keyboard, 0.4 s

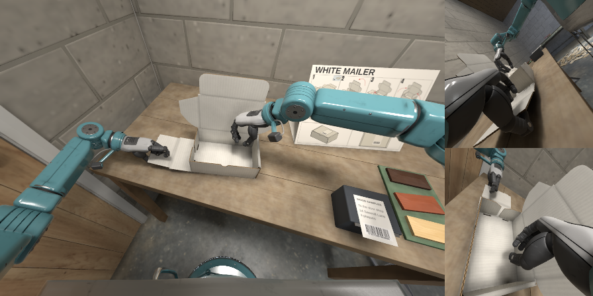R 67 406 353, -8 100 -4, -78 -4 62, 15, tips 16 34 123, 21 63 125, 4 65 125. L -218 480 328, 52 85 0, -85 52 -1, 26, tips 16 -18 107, 17 -75 107, 6 -43 74. Base. Head 0 52. Camera 521, 0 78 62, 100 0 0

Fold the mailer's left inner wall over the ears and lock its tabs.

R> a10 f44 k2 e6 z2 thumb 1 -1 1 index 0 0 1
